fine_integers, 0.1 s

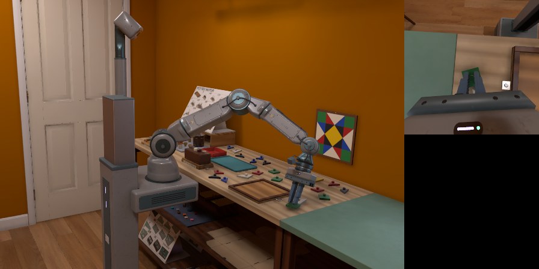R 392 -477 36, -39 -6 -92, -17 99 1, 12. Base. Camera -696 -1499 604, 53 82 -21, 85 -53 2
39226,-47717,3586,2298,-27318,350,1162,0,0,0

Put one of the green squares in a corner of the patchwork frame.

38829,-46509,5971,1821,-27351,251,0,18,0,4
